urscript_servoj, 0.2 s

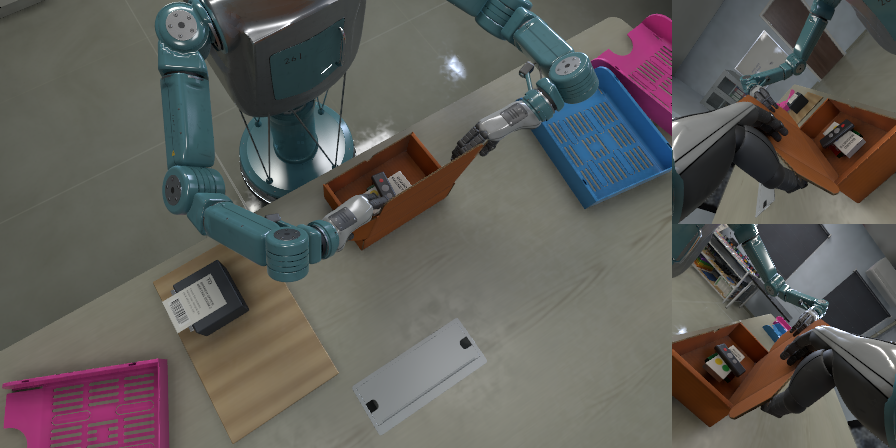R joints 79 31 -36 74 106 -89 -60, 583 -136 957, 4 36 -93, -9 93 36, 65, tips 13 7 124, 21 86 125, 4 86 125. L joints 83 34 -45 73 113 -84 -62, 585 132 957, 3 -37 -93, 10 93 -36, 65, tips 14 -6 124, 21 -86 126, 5 -86 126. Torso joints 183. Base. Camera 791 -340 1744, -28 19 -94, 55 83 0
servoj([1.3719, 0.5400, -0.6288, 1.2968, 1.8538, -1.5484, -1.0397]) # right
rq_move(84) # right
set_thumb([0.013, 0.007, 0.124]) # right
set_index([0.021, 0.086, 0.125]) # right
set_middle([0.004, 0.086, 0.125]) # right
servoj([1.4482, 0.5883, -0.7930, 1.2720, 1.9749, -1.4682, -1.0841]) # left
rq_move(83) # left
set_thumb([0.014, -0.006, 0.124]) # left
set_index([0.021, -0.086, 0.126]) # left
set_middle([0.005, -0.086, 0.126]) # left
set_torso([0.183])
set_base([0.000, 0.000, 0.0000])

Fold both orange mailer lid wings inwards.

servoj([1.2872, 0.6087, -0.5956, 1.4806, 1.8097, -1.3984, -0.8727]) # right
set_thumb([0.015, 0.008, 0.124]) # right
set_index([0.021, 0.087, 0.125]) # right
set_middle([0.004, 0.087, 0.126]) # right
servoj([1.3734, 0.6712, -0.7655, 1.4604, 1.9309, -1.3018, -0.9190]) # left
rq_move(85) # left
set_thumb([0.015, -0.007, 0.125]) # left
set_index([0.021, -0.085, 0.126]) # left
set_middle([0.004, -0.086, 0.125]) # left
